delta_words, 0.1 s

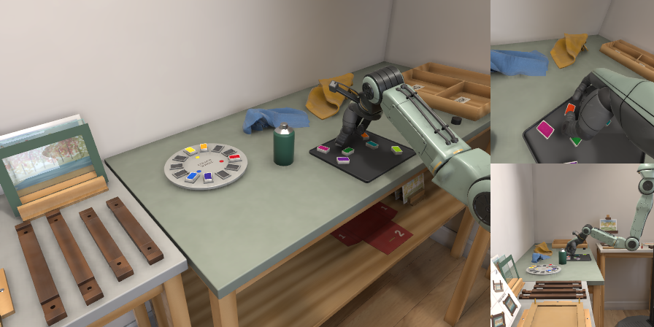R 251 510 933, -33 94 13, 42 3 91, 17, tips 22 31 129, 23 82 131, 8 52 89, -13 49 80. Base. Camera 530, -2 53 85, 100 5 0

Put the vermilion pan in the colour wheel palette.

R down 4 open 1t500500500i500500500m500500500r500500500
